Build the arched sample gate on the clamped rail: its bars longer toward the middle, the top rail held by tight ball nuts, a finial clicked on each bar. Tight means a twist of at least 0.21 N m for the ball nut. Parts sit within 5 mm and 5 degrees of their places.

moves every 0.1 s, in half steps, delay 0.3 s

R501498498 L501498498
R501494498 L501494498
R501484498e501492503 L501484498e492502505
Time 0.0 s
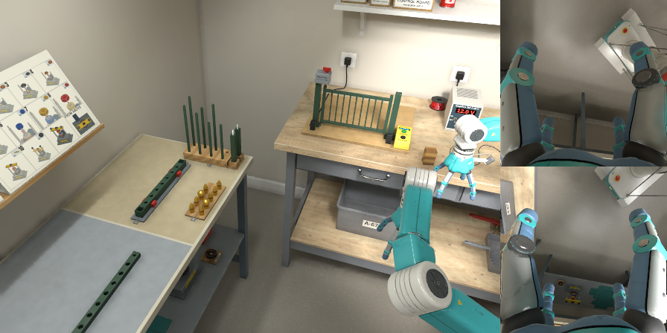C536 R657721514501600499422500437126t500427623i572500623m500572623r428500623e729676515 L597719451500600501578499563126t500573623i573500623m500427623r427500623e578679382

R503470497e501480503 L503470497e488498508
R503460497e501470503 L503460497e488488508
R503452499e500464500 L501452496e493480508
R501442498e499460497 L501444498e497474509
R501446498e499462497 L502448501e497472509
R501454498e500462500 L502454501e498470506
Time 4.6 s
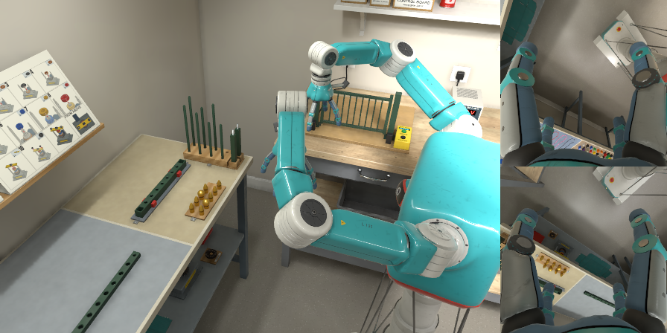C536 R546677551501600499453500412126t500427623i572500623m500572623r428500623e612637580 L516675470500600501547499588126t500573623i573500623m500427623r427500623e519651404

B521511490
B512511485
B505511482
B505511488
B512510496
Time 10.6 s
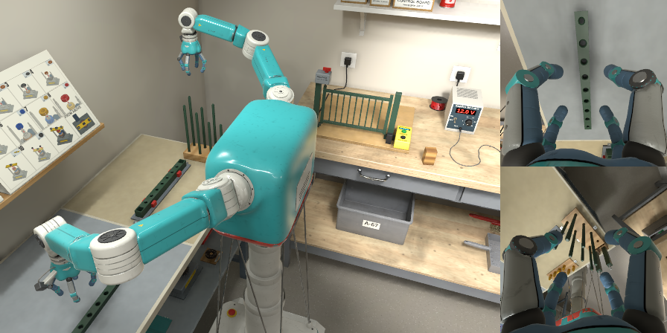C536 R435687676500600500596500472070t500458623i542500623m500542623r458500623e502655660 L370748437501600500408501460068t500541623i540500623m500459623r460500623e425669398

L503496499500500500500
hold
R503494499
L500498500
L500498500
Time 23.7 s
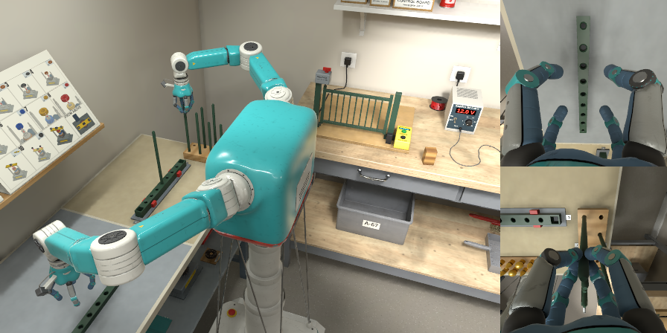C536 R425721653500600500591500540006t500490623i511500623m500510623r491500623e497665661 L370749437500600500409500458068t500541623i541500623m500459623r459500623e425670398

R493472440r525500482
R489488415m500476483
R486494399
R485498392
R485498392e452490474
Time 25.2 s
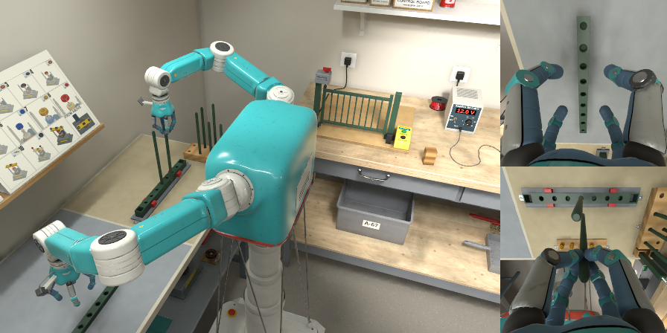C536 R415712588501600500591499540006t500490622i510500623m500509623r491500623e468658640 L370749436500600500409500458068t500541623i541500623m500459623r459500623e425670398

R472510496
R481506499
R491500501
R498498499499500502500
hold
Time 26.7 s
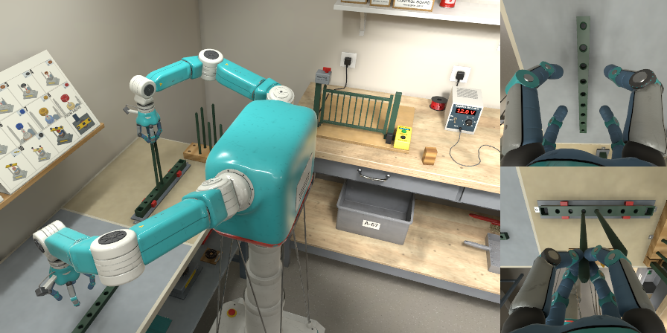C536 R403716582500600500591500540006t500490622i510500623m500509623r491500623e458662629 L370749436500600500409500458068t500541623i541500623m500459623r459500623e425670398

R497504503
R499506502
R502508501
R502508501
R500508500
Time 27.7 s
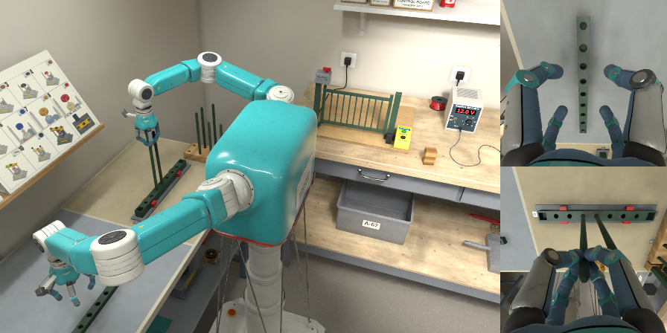C536 R401721583500600500591500540006t500490622i510500623m500509623r491500623e457664629 L370749436500600500409500458068t500541623i541500623m500459623r459500623e425670398

R499508497
R499508497
R500508500
R500508500
R501504498
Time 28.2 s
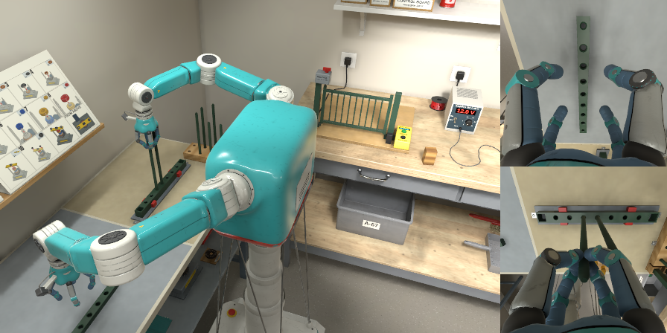C536 R400724583500600500591500540006t500490622i510500623m500509623r491500623e456666629 L370749436500600500409500458068t500541623i541500623m500459623r459500623e425670398

R501500498
hold
hold
Rt500512493i480501487m500481488r519501487
R502498501t500504498i493500497m500493497r507500497
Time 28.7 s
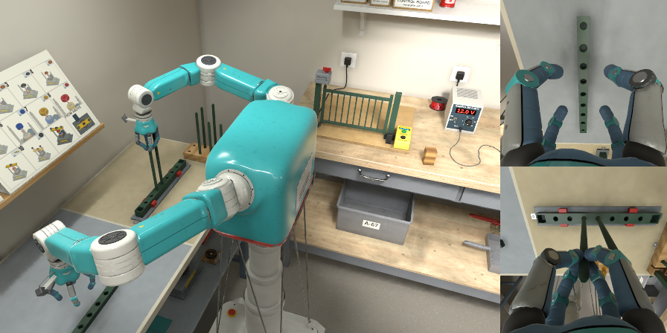C536 R400725583500600500591500540005t500490622i510500623m500509623r491500623e456667629 L370749436500600500409500458068t500541623i541500623m500459623r459500623e425670398

Rt500499500i501500500m500501500r499500500
R502492501t500498500i502500500m500502500r498500500
R503468499t500497500i503500500m500503500r497500500
R504438501t500496499i503500499m500504499r496500499
R512416509t500490500i509500500m500510500r489500500
R521412523t500492501r490500500
R538432546
R555460570
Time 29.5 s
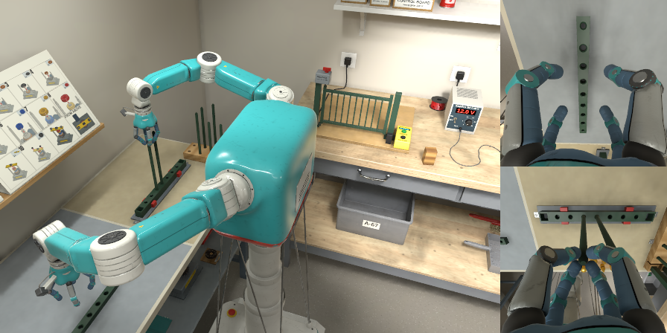C536 R400714584500600500591500540018t500483622i516500623m500515623r485500623e458662629 L370749436500600500409500458068t500541623i541500623m500459623r459500623e425670398

R566486582e569488573
R570502588
R572508588
R572508588
R572510588
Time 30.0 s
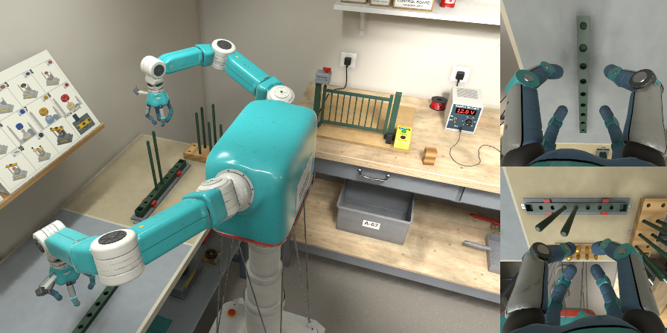C536 R413705600499600500591501540030t500478623i522500623m500522623r478500623e469656641 L370749436500600500409500458068t500541623i541500623m500459623r459500623e425670398

R572510588
R570508588
R570508588501500498500
R571508590e598498524
R570508588
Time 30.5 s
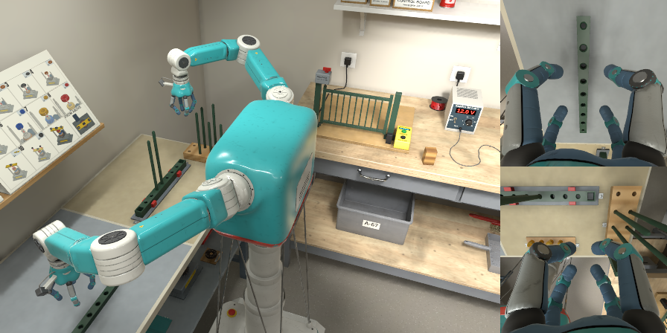C536 R432708624499600500591501540030t500478623i522500623m500522623r478500623e493659658 L370749436500600500409500458068t500541623i541500623m500459623r459500623e425670398

R570508588
R566510582
R550512561
R531512537
R513508518
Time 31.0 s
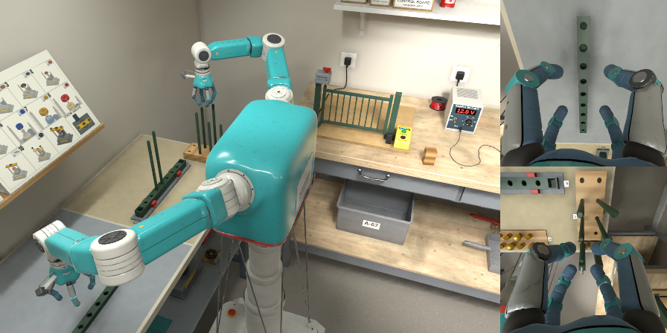C536 R450711648500600500591500540030t500478623i522500623m500522623r478500623e519659664 L370749436500600500409500458068t500541623i541500623m500459623r459500623e425670398

hold
hold
hold
hold
R503510499t500505500i495500500m500496500r504500500
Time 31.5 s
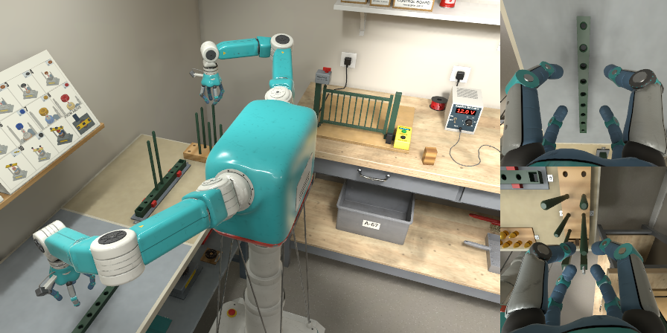C536 R456714655500600500591500540030t500478623i522500623m500522623r478500623e528660664 L370749436500600500409500458068t500541623i541500623m500459623r459500623e425670398

R505526498t500506500i494500500m500495500r505500500
R505538498t500506500i494500500m500495500r505500500
R503542499t500506500i494500500m500494500r505500500
R500536500t500506500i494500500m500494500r505500500
R501526498t500506500i494500500m500494500r505500500
R503512499t500506500i494500500m500494500r506500500
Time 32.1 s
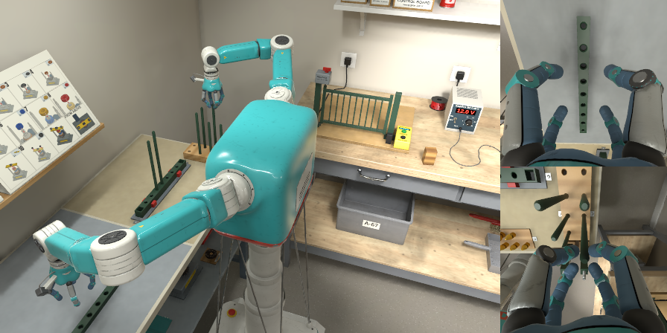C536 R456720655500600500591500540020t500484623i517500624m500517623r482500623e528661664 L370749436500600500409500458068t500541623i541500623m500459623r459500623e425670398

Rt500506500i493500500m500494500r506500500
Rt500500499i497500499m500499499r506500500
R500494500t500505497i493500496m500492496r506500497
R500476500t500512492i483500489m500482489r515500490
R500452500t500518489i475500483m500474483r523500484
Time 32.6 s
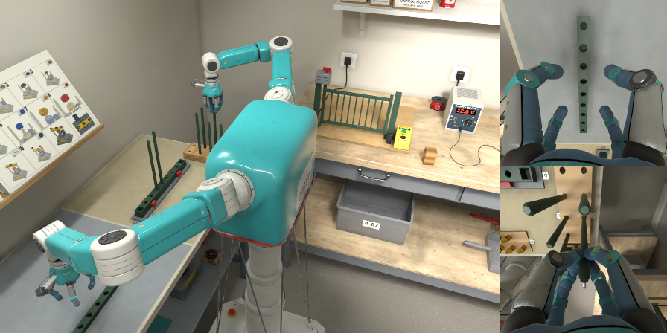C536 R456725655500600500591500540008t500491625i510500625m500513625r488500624e528663664 L370749436500600500409500458068t500541623i541500623m500459623r459500623e425670398

R501438498t500519488i473500481m500472481r525500482
R496438494r524500483
R475456482
R451476465
R440490444e432494498
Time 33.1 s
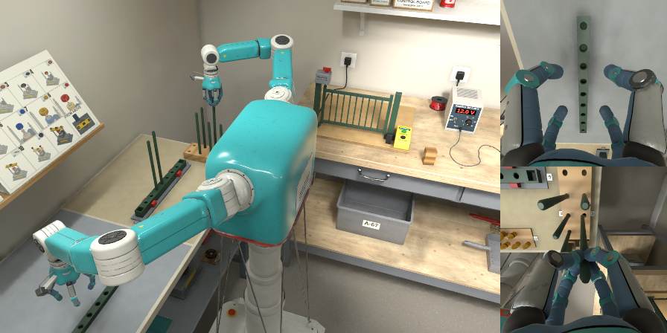C536 R456715655500600500591500540006t500492623i509500624m500511624r490500623e528661664 L370749436500600500409500458068t500541623i541500623m500459623r459500623e425670398

R439496424
R444496409
R449498402
R450498400
R447498401
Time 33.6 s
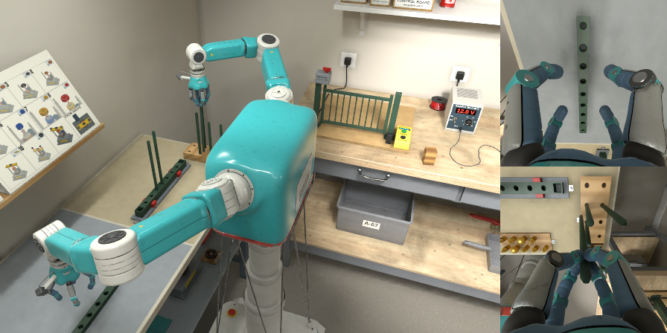C536 R442711641501600500591500540005t500492623i509500624m500511624r490500623e513659663 L370749436500600500409500458068t500541623i541500623m500459623r459500623e425670398

R443500406
R441504416e415496458
R443508430
R445510441
R453510455
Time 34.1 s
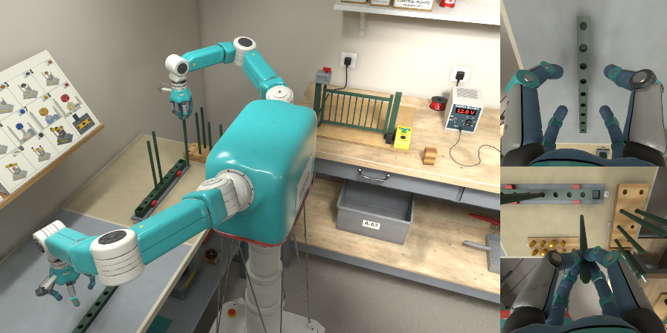C536 R426712613501600500591499540005t500492623i509500624m500511624r490500623e485660654 L370749436500600500409500458068t500541623i541500623m500459623r459500623e425670398

R461508466
R472504477
R484502486
R494500493
R499498497
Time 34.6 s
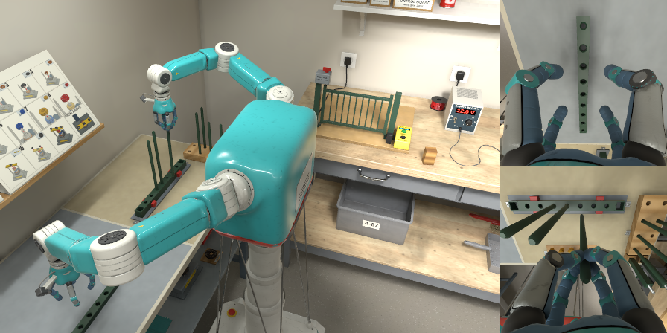C536 R414715602501600500591499540005t500492623i509500624m500511624r490500623e472661646 L370749436500600500409500458068t500541623i541500623m500459623r459500623e425670398

hold
hold
Ri473501481m501472481r524501484
R499496502
R496498505
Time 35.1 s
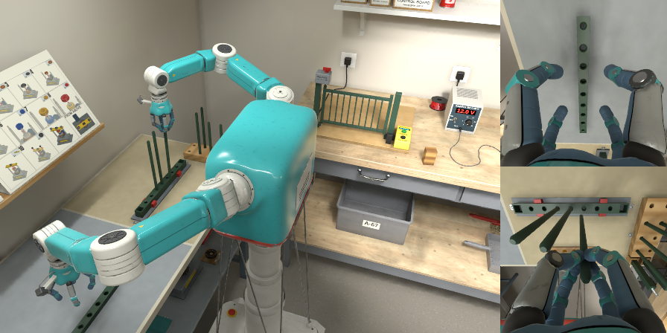C536 R412716600500600500591500540005t500492623i509500624m500511624r490500623e470662644 L370749436500600500409500458068t500541623i541500623m500459623r459500623e425670398

R493498506t500517489i473501480m501472480r524501483
R492500505
R492498505i473501480m501472480r524501483
R493498506i473501481m501472481r524501484
R493498506i473501481m501472481r524501484
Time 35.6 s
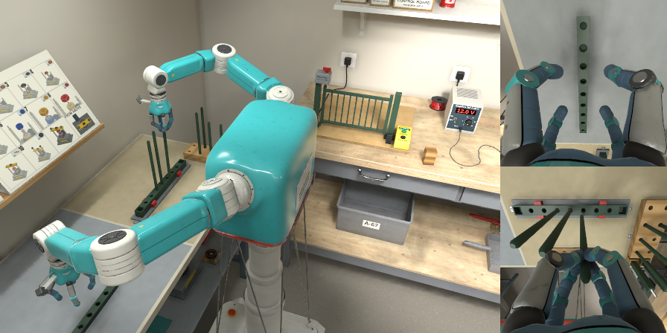C536 R410716602500600500591500540005t500492623i509500623m500511624r490500623e469662644 L370749436500600500409500458068t500541623i541500623m500459623r459500623e425670398

R494500504i473501480m501472480r524501483
R494502504i473501480m501472480r524501483
R497504503i473501480m501472480r524501483
R499506502i473501480m501472480r524501483
R502508501i473501480m501472480r524501483
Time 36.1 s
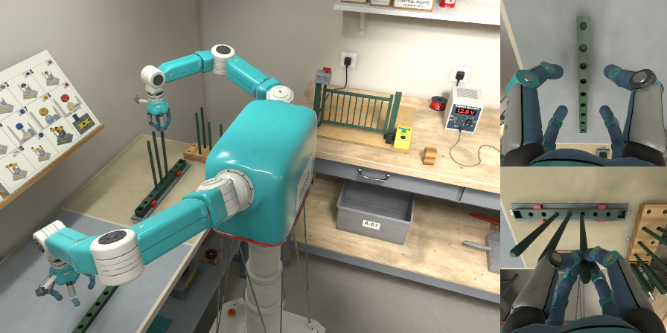C536 R408716603500600500591500540005t500492623i509500623m500511624r490500623e469663643 L370749436500600500409500458068t500541623i541500623m500459623r459500623e425670398

R503508499i473501480m501472480r524501483
R501508498i473501480m501472480r524502483
R501508498i473502480m501472480r524502483
R501508498t501517490i473502481m501472481r524502483
R501508496i473502480m501472480r524502483
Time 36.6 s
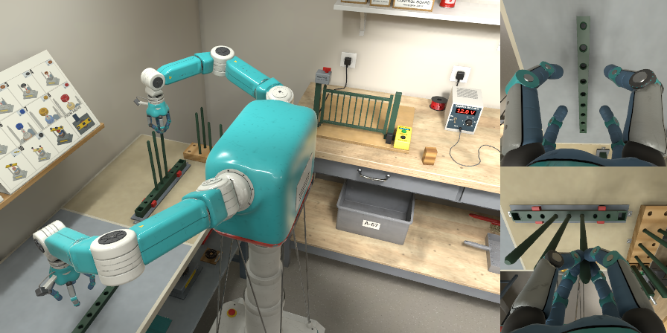C536 R408719604500600500591500540005t500492623i509500623m500511624r490500623e468664643 L370749436500600500409500458068t500541623i541500623m500459623r459500623e425670398

R501508496i473502480m501472480r524502483
R501506498i473502480m501472480r524502483
R501506498i473502480m502472480r524502483
R501508498i473502480m502472480r524502483
R501508496i473502480m502472480r524502483
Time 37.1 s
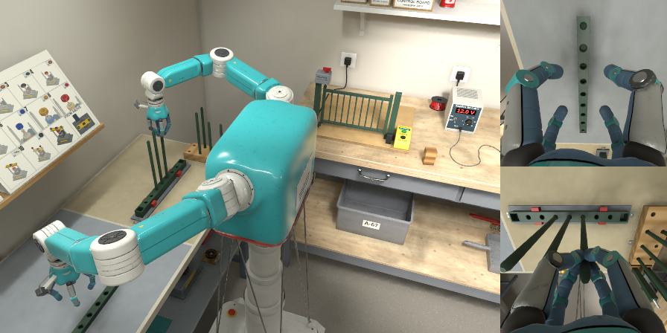C536 R408722603500600500591500540005t500492623i509500623m500511624r490500623e468666643 L370749436500600500409500458068t500541623i541500623m500459623r459500623e425670398

R501508496i473502480m502472480r524502483
R503506499i473502480m502472480r524502483
R503502499t501517489i473502480m502472480r524502483
Rt501517489i473502480m502472480r524502483
Rt501517489i473502480m502472480r524502483
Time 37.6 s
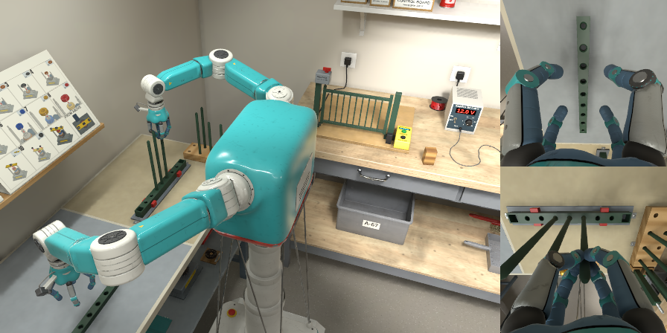C536 R407725602500600500591500540005t500492623i509500623m500511624r490500623e467667643 L370749436500600500409500458068t500541623i541500623m500459623r459500623e425670398

Rt501517489i473502480m502472480r524502483
Rt500513492i479502486m501478486r519502488
Rt500504498i492501496m501492496r507501497
Rt500499500i501500500m500501500r499500500
R502498501t500498500i502500500m500502500r498500500
R502492501t500497500i503500500m500503500r497500500
R502470501t500496499i504500499m500504499r496500499
R504446501t500488499i511500499m500511499r488500499
R511442510t500489500m500508500r491500500
R522454527i507500500m500505500
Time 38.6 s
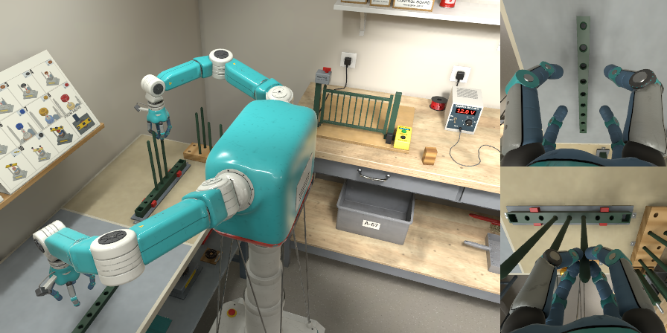C536 R408724603501600500591500540012t500489624i512500624m500515624r487500623e467667643 L370749436500600500409500458068t500541623i541500623m500459623r459500623e425670398

R539478555
R554498580
R563508589
R564508592
R564508592e587496543
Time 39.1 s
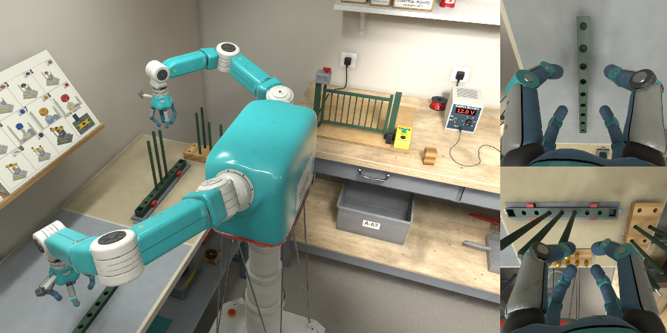C536 R415714614500600500591500540031t500478623i522500623m500522623r478500623e478662650 L370749436500600500409500458068t500541623i541500623m500459623r459500623e425670398

R563508589
R563508589
R559508584
R545510564
R528512538
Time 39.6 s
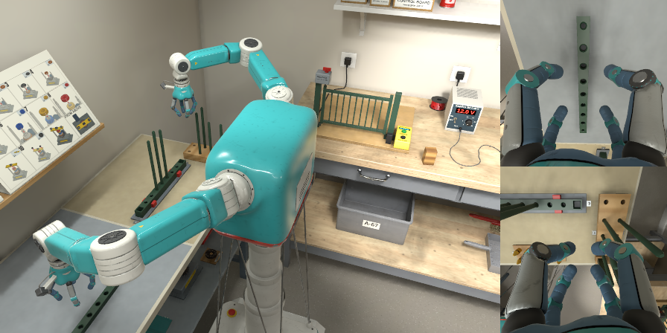C536 R430717636500600500591500540031t500478623i522500623m500522623r478500623e496662660 L370749436500600500409500458068t500541623i541500623m500459623r459500623e425670398

R511508517
hold
hold
hold
hold
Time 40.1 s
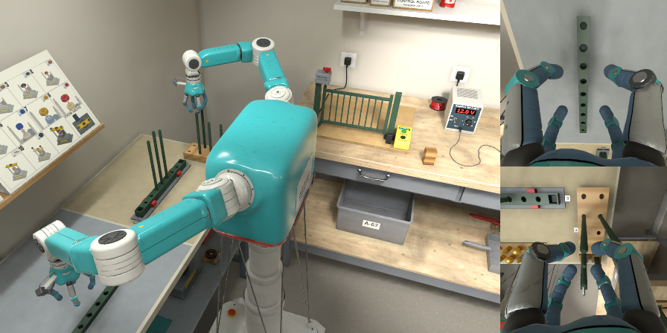C536 R438720648500600500591500541031t500478623i522500623m500522623r478500623e509663664 L370749436500600500409500458068t500541623i541500623m500459623r459500623e425670398

hold
R503510499t500504500i497500500m500496500r503500500
R503526499t500506500i495500500m500495500r504500500
R503540499m500495500r505500500
R503546499t500506500i495500500m500495500r505500500
R503538499t500506500i495500500m500495500r505500500
R503524499t500506500i495500500m500494500r505500500
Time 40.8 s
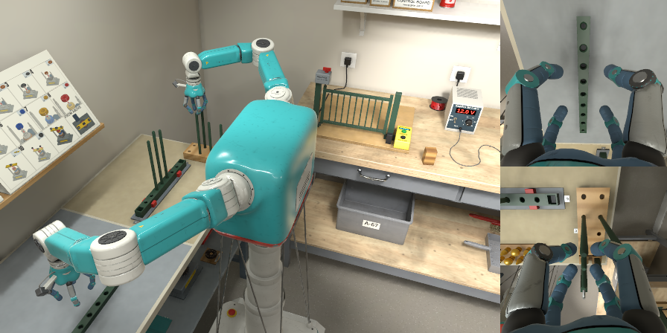C536 R438723648500600500591500540026t500481623i520500623m500520623r480500623e509664664 L370749436500600500409500458068t500541623i541500623m500459623r459500623e425670398

R503510499t500506500i495500500m500494500r505500500
Rt500506500i495500500m500494500r505500500
Rt500501500i494500500m500499500r505500500
R502494501t500500499i499500500m500499499r505500500
R502476501t500504498i497500498m500495498r502500499
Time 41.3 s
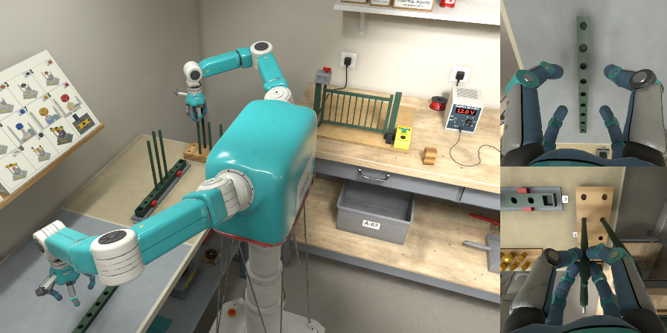C536 R439732648500600500591500540010t500489624i513500623m500513624r487500623e508668665 L370749436500600500409500458068t500541623i541500623m500459623r459500623e425670398

R500452500t500511495i487500493m500485493r511500494
R498436493t500517491i478500486m500477486r519500487
R496434482m500477486r519500487
R487456455t500516490i477500485m500475484r521500486
R474478426t500518489i475500483m500473481r522500484e455488488
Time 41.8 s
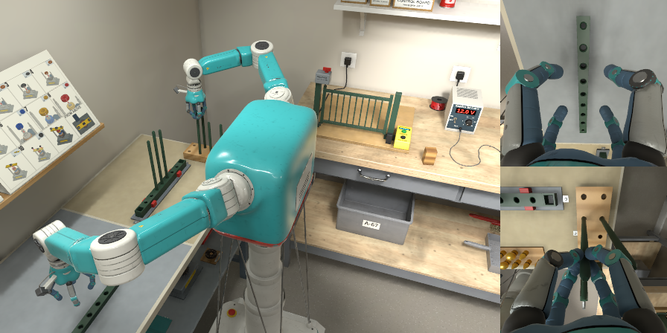C536 R438727648500600500592500540007t500491624i511500624m500512624r490500624e509666664 L370749436500600500409500458068t500541623i541500623m500459623r459500623e425670398

R466492406t500518488i474500482m500472480r523500483e439490481
R462496394
R464498391m500472481
R464496391
R463496392
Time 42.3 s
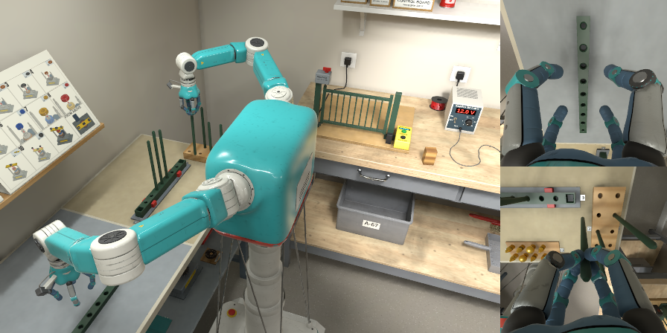C536 R433718634500600500591500540005t500493623i510500623m500511624r491500622e500662661 L370749436500600500409500458068t500541623i541500623m500459623r459500623e425670398

R462496390
R464496391e421494443
R463498392e426492436
R464498395
R464498397
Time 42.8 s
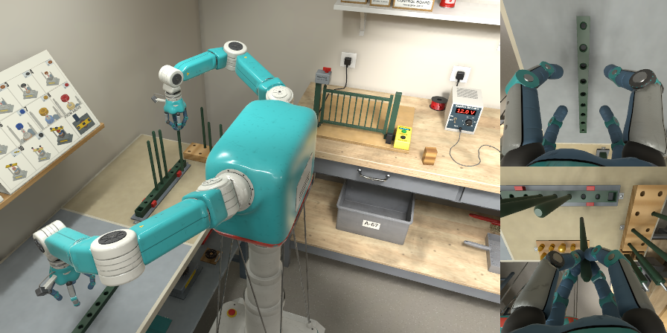C536 R423718604501600500591499540005t500493623i510500623m500511624r491500622e478662651 L370749436500600500409500458068t500541623i541500623m500459623r459500623e425670398

R458500412
R455506432
R453512459
R456514481
R466512494
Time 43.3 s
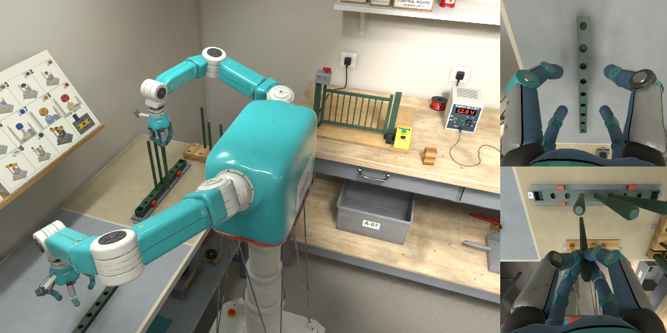C536 R411718575501600500591499540005t500493623i510500623m500511624r491500622e457662628 L370749436500600500409500458068t500541623i541500623m500459623r459500623e425670398

R477508498
R489502500
hold
hold
Ri474501481m501472481r523501484
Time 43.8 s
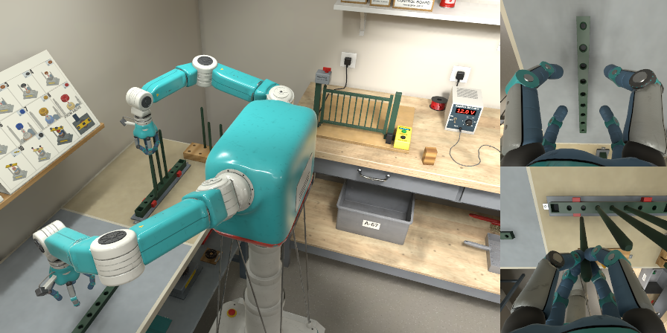C536 R401722571501600500591499540005t500493623i510500623m500511624r491500622e453665622 L370749436500600500409500458068t500541623i541500623m500459623r459500623e425670398

hold
hold
R499496502
R497498503
R494498504i474501481m501472480r523501484
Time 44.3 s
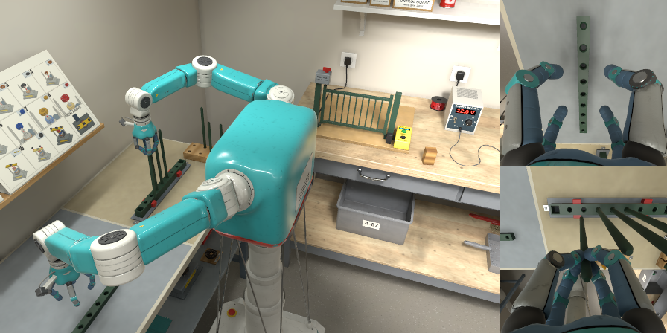C536 R401722571500600500591500540005t500493623i510500623m500511624r491500622e453665622 L370749436500600500409500458068t500541623i541500623m500459623r459500623e425670398

R493498506t500517489i474501481m501472480r523501484
R493498506i474501481m501472480r523501484
R493498506i474501481m501472480r523501484
R493498506i474501481m501472480r523501484
R493498506i474501481m501472480r523502484
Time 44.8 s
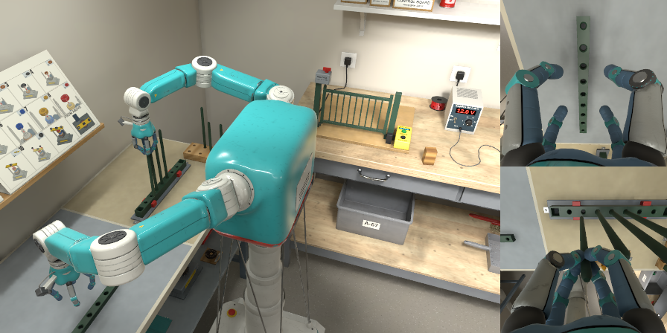C536 R400722572500600500591500540005t500493623i510500623m500511624r491500622e452665621 L370749436500600500409500458068t500541623i541500623m500459623r459500623e425670398

R493498506i474502481m501472480r523502484
R494500504i474502481m501472480r523502484
R497502503i474502481m501472480r523502484
R497504503i474502481m501472480r523502484
R499504502i474502481m501472480r523502484
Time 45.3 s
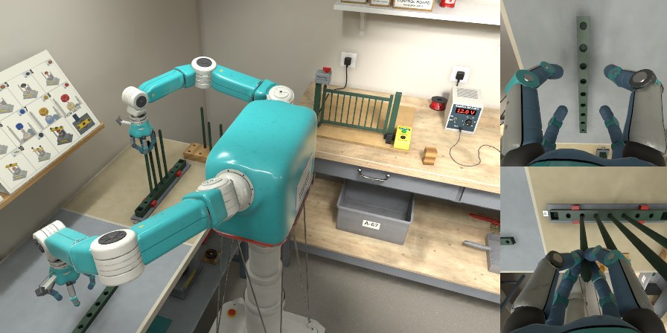C536 R397723574500600500591500540005t500493623i510500623m500511624r491500622e452666621 L370749436500600500409500458068t500541623i541500623m500459623r459500623e425670398

R502506501i474502481m502472480r523502484
R503506499i474502481m502472480r523502484
R501508498i474502481m502472480r523502484
R501508498t501517489i474502481m502472480r523502484
R501506498t501517489i474502481m502472480r523502484
